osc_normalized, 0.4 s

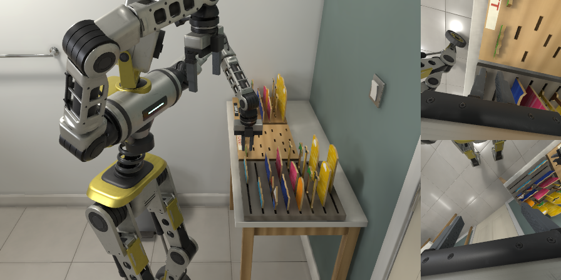R 279 1 558, 0 0 -100, 0 100 0, 110. L 232 417 87, 0 0 -100, 88 47 0, 19. Base. Camera 712 -758 927, -41 74 -54, 88 48 -1

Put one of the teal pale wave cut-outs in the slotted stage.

[0.000, 0.000, 0.000, 0.000, 0.000, 0.000, -1.00, 0.175, -0.417, 0.001, 0.000, 0.000, 0.000, 0.65, 0.000, 0.000, 0.000]
